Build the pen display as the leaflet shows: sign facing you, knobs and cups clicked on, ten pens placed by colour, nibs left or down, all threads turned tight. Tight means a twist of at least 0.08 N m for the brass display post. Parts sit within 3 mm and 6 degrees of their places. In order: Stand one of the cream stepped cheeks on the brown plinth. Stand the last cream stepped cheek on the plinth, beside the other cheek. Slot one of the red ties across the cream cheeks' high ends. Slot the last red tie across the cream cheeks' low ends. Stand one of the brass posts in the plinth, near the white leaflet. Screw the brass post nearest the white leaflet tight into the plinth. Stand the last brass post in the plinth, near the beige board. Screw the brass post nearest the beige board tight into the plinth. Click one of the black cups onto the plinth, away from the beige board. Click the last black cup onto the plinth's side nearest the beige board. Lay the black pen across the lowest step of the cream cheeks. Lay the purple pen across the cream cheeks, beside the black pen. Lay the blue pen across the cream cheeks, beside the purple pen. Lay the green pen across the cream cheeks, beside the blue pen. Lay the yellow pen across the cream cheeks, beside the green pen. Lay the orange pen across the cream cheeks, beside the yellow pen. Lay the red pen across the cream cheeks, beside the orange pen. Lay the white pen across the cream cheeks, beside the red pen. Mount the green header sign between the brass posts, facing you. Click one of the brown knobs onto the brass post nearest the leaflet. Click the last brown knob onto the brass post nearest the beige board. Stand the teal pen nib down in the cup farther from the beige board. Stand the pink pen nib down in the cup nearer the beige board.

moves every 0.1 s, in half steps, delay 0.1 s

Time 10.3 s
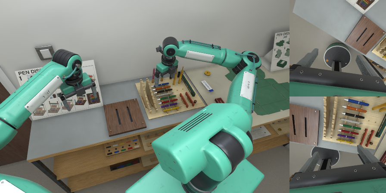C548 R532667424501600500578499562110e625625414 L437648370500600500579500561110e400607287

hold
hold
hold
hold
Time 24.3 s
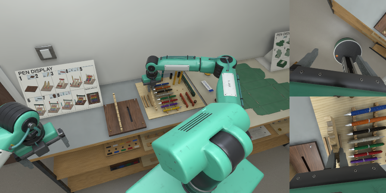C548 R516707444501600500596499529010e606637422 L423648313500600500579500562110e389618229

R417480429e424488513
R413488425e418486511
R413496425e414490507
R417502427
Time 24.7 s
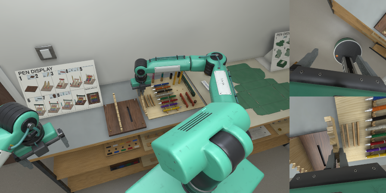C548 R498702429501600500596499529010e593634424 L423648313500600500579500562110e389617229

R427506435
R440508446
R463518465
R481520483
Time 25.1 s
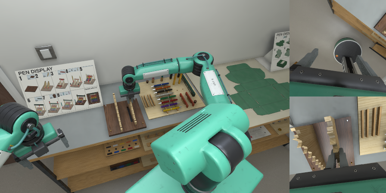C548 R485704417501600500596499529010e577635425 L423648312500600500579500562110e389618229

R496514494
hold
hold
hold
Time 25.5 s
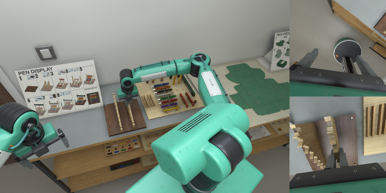C548 R482707415501600500596499529010e574636425 L423648312500600500579500562110e389618229

hold
R502498498
R502500498
R502502498
R502504498
R502504500
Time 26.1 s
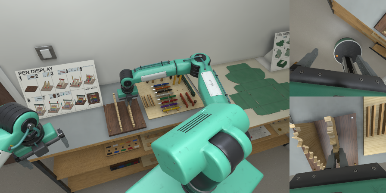C548 R482708415501600500596499529010e574637425 L423648312500600500579500562110e389618229

R502506500
R502508500
R502508498
R502506498e496500500
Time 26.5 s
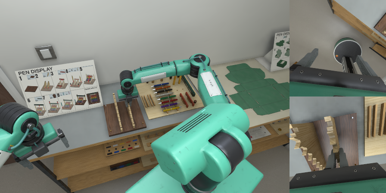C548 R482710415501600500596499529010e574638425 L423648312500600500579500562110e389618229

R502506498e496500500
R502508500e496504500
R502510500e498508500
Re498504500
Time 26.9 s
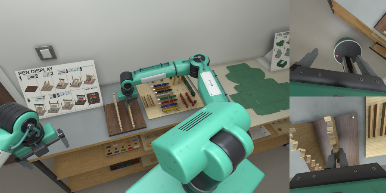C548 R482712415501600500596499529010e573638425 L423648312500600500579500562110e389617229

R502498500
R502498498
hold
hold
hold
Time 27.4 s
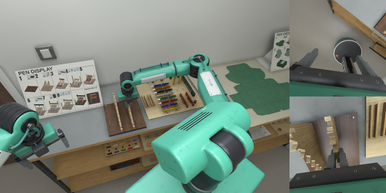C548 R482712415501600500596499529010e573638425 L423648312500600500579500562110e389617229

hold
R502498500500500500510
R500498500
hold
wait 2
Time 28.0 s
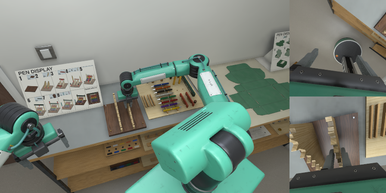C548 R482712415501600500596499529020e573638425 L423648312500600500579500562110e389617229

R504482498
R504458498
R516438501
R536430507500500500503
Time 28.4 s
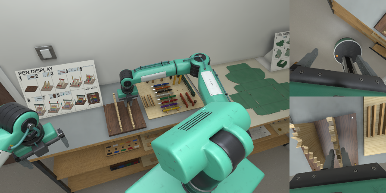C548 R483707415501600500596499529020e574636425 L423648312500600500579500562110e389617229

R569444515
R595474522e590486497
R607494528
R611502530
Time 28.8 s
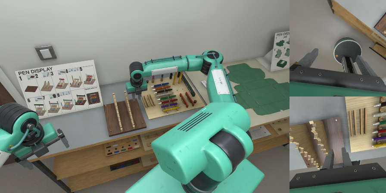C548 R495698418501600500596499529023e587632425 L423648312500600500579500562110e389617229

R611506528
R609510526
R609514526500500500500e601510470
R609516526
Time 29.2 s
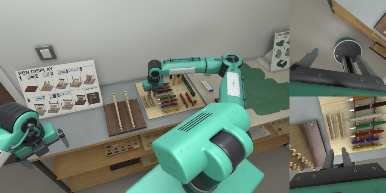C548 R520700425500600500596500529023e610634421 L423648313500600500579500562110e389618229

R607516528
R607518528
R607520526
R607522526
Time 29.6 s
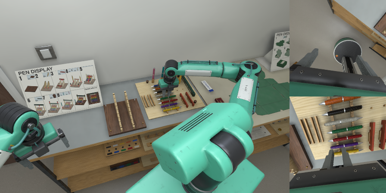C548 R543704431500600500596500529023e631638412 L423648313500600500579500562110e389618229

R607526526
R603530526
R591532521
R577534517
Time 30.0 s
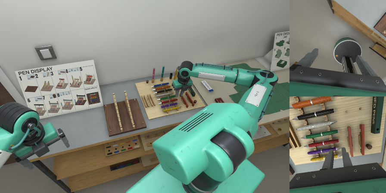C548 R565710437500600500596500529023e648642401 L423648313500600500579500562110e389618229

R548534512
R524532507
R508520500
R502508498
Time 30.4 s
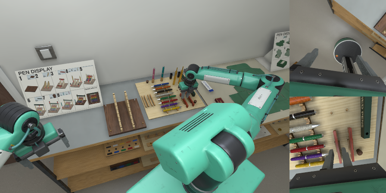C548 R573717440500600500596500529023e654643396 L423648313500600500579500562110e389618229

hold
hold
R500510498
R500524496
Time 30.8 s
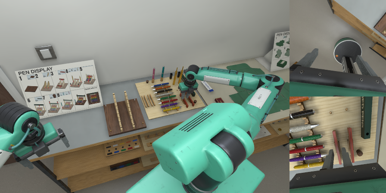C548 R574718440500600500596500529023e654644396 L423648313500600500579500562110e389618229

R500528496
R500524498
R500514498
R500508498
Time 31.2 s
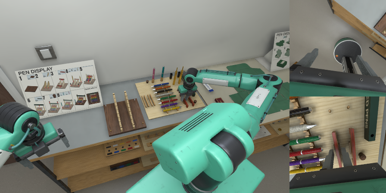C548 R573723440501600500596500529023e653644396 L423648313500600500579500562110e389618229

hold
hold
R502498498500500500477
hold
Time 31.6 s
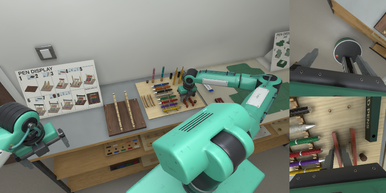C548 R573724439500600500596500529023e652644397 L423648313500600500579500562110e389618229

hold
hold
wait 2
R496474498500498500500
R486450497500494500500e496490506
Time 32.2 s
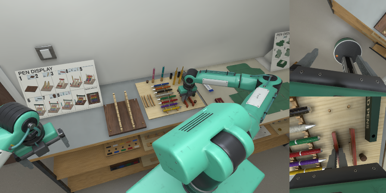C548 R573724439500600500596500529007e653644397 L423648313500600500579500562110e389618229

R454440494500480500500e477486523
R422442493500466500500e452482544 Le500498500
R404450492500460500500
R398454492500458500500
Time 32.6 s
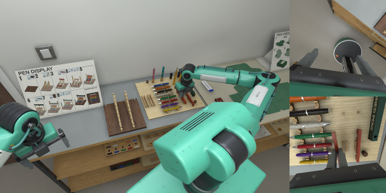C548 R565714439500600500591500542007e648642401 L423648312500600500579500562110e389617229

R400460490500456500500
R398462490500456500500
R398464490500456500500e412480549
R398468492500458500500e406476546
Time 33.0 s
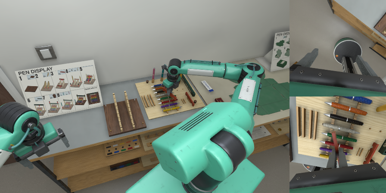C548 R543705437501600500573500568007e632638412 L423648313500600500579500562110e389617229

R398468492502456502500
R398472490502456502500
R400474490500458500500
R400474492500458500500
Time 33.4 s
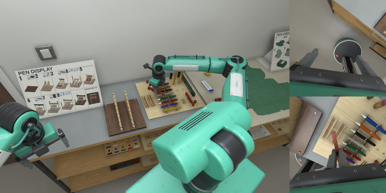C548 R522699435501600500548500588007e613634420 L423648313500600500579500562110e389617229

R398474492500456502500e401482518
R400478492502456502500
R400478492502456500500
R400480492500456500500
